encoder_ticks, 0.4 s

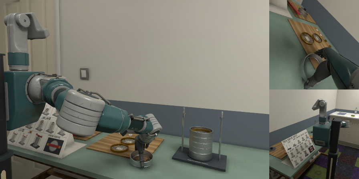R joints 94 136 -114 113 120 -46 -68, 218 -480 31, 12 3 -99, 91 40 12, 96, tips 15 -16 122, 21 106 124, 4 104 125, -12 102 121, -28 100 104. Torso joints 638. Base. Camera -577 -657 416, 96 25 -10, 25 -97 2
3122,3594,753,3330,3418,1528,1277,96,15,-16,122,21,106,124,4,104,125,-12,102,121,-28,100,104,638,0,0,2048

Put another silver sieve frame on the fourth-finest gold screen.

3122,3594,752,3330,3417,1529,1277,89,15,-4,126,21,101,126,4,102,125,-13,99,122,-28,99,104,638,0,0,2048
